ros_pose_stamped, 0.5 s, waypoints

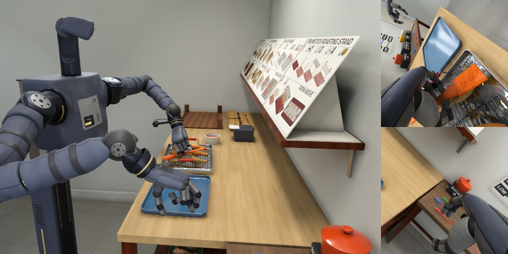R 584 -335 1068, 13 6 -99, 90 42 14, 54, tips 15 12 124, 23 81 125, 6 82 126, -10 40 66, -22 39 60. L 398 283 955, 35 7 -93, -23 97 -1, 7, tips 18 -31 106, 18 -62 107, 6 -45 63, -10 -43 56, -22 -42 51. Base. Camera 804 -969 1471, -27 92 -28, 96 29 1
right_pose: {position: {x: 0.5843, y: -0.3353, z: 1.0678}, orientation: {x: 0.537, y: 0.841, z: 0.059, w: 0.039}}
right_gripper: {position: 0.0541}
right_thumb: {thumb_x: 0.0148, thumb_y: 0.0120, thumb_z: 0.1245}
right_index: {index_x: 0.0234, index_y: 0.0805, index_z: 0.1249}
right_middle: {middle_x: 0.0064, middle_y: 0.0817, middle_z: 0.1255}
right_ring: {ring_x: -0.0100, ring_y: 0.0404, ring_z: 0.0659}
right_little: {little_x: -0.0215, little_y: 0.0388, little_z: 0.0598}
left_pose: {position: {x: 0.3981, y: 0.2830, z: 0.9550}, orientation: {x: -0.112, y: 0.977, z: 0.017, w: 0.182}}
left_gripper: {position: 0.0072}
left_thumb: {thumb_x: 0.0176, thumb_y: -0.0310, thumb_z: 0.1065}
left_index: {index_x: 0.0181, index_y: -0.0620, index_z: 0.1074}
left_middle: {middle_x: 0.0062, middle_y: -0.0445, middle_z: 0.0627}
left_ring: {ring_x: -0.0100, ring_y: -0.0433, ring_z: 0.0558}
left_little: {little_x: -0.0220, little_y: -0.0416, little_z: 0.0507}
base: {forward: 0.0000, left: 0.0000, turn_left: 0.000}

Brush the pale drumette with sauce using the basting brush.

right_pose: {position: {x: 0.5849, y: -0.3354, z: 1.0674}, orientation: {x: 0.537, y: 0.841, z: 0.058, w: 0.039}}
right_thumb: {thumb_x: 0.0148, thumb_y: 0.0121, thumb_z: 0.1245}
right_index: {index_x: 0.0234, index_y: 0.0807, index_z: 0.1250}
right_ring: {ring_x: -0.0101, ring_y: 0.0406, ring_z: 0.0656}
right_little: {little_x: -0.0213, little_y: 0.0387, little_z: 0.0598}
left_pose: {position: {x: 0.4154, y: 0.2863, z: 0.9591}, orientation: {x: -0.112, y: 0.976, z: 0.022, w: 0.186}}
left_gripper: {position: 0.0000}
left_thumb: {thumb_x: 0.0184, thumb_y: -0.0360, thumb_z: 0.1038}
left_index: {index_x: 0.0189, index_y: -0.0566, index_z: 0.1049}
left_ring: {ring_x: -0.0101, ring_y: -0.0435, ring_z: 0.0557}
left_little: {little_x: -0.0216, little_y: -0.0415, little_z: 0.0507}
